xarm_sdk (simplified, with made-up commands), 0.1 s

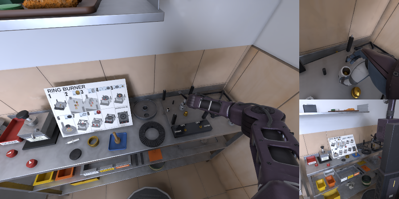R 652 -198 91, 31 32 -89, 70 -71 -1, 51, tips 12 8 104, 20 71 105, 5 71 105, -8 34 55, -18 32 50. Base. Camera 130 2 676, 67 4 -74, 5 -100 0
arm.set_servo_cartesian([652.1, -198.2, 91.4, -179.3, -26.5, 44.4])
arm.set_gripper_position(534)
arm.move_thumb(12.4, 7.7, 104.3)
arm.move_index(20.1, 70.9, 105.3)
arm.move_middle(5.1, 70.9, 104.9)
arm.move_ring(-8.1, 34.2, 55.5)
arm.move_little(-18.0, 32.5, 50.3)
base.move(0.0, 0.0, 0.0)

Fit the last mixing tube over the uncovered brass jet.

arm.set_servo_cartesian([651.9, -198.3, 94.2, -179.2, -26.5, 44.4])
arm.set_gripper_position(532)
arm.move_thumb(12.4, 7.8, 104.3)
arm.move_index(19.7, 71.8, 105.3)
arm.move_middle(5.1, 71.6, 104.9)
arm.move_ring(-8.1, 34.2, 55.6)
arm.move_little(-17.5, 32.3, 50.1)
base.move(-0.1, 0.2, 0.0)
